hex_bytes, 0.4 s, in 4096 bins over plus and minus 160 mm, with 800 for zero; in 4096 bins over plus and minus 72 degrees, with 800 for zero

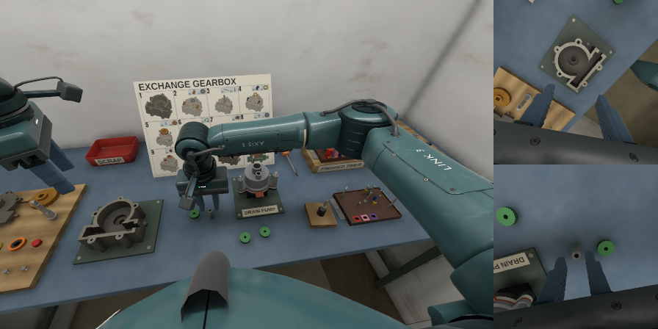R -99 434 286, 0 100 -1, -99 0 -11, 26. L -340 267 242, 0 100 1, 55 1 -83, 58. Base. Head -9 45. Camera 1353, 0 70 71, 100 0 0

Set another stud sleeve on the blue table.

71A65F56F8017FEB2EC2F80080080080080080079C800800800800800
